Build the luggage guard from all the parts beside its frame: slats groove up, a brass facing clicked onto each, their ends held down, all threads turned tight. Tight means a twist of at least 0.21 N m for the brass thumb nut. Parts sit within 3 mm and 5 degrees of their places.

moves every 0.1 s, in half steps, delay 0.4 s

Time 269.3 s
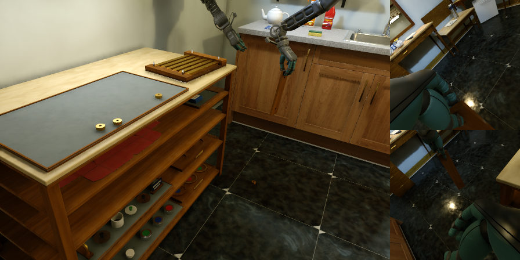C530 R582594704572558539510546412026t515527624i524567625m506567625r490540566e520529789 L624607610500600500441500581005t515465624i523444625m507445626r490457556e667498601

R500456500e500454500 L500454500e500454500
R500456500e500454500 L500454500e500454500
R500458500e500456500 L500458500e500456500
R500468500e500460498 L500468500e498464502
R500482500e500474498 L498482500
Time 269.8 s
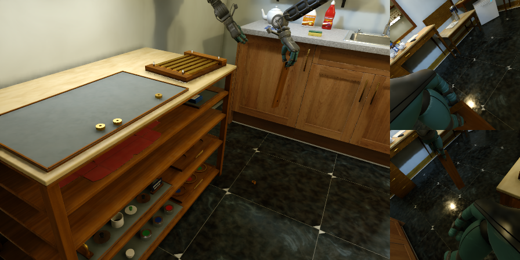C530 R582582703572558539510546412026t515527624i524567625m506567625r490540566e520517789 L624595610500600500441500581005t515465624i523444625m507445626r490457556e667486601

hold
hold
hold
hold
hold
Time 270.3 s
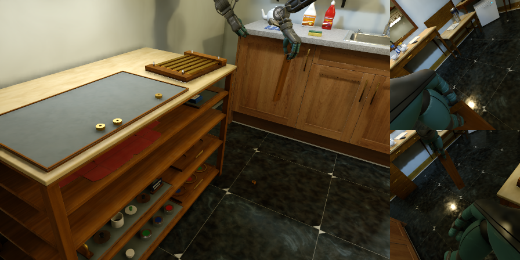C530 R582573703572558539510546412026t515527624i524567625m506567625r490540566e520507788 L624586610500600500441500581005t515465624i523444625m507445626r490457556e667477601

B503500500
B509501500
L500498498 B519503500
B531505500
B542506499
B551506499
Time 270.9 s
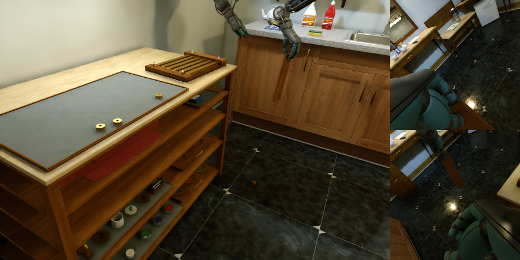C530 R582573703572558539510546412026t515527624i524567625m506567625r490540566e520507788 L624586610500600500441500581005t515465624i523444625m507445626r490457556e667477601

B558507499
B563509500
B567510499
B569510499
B569509499
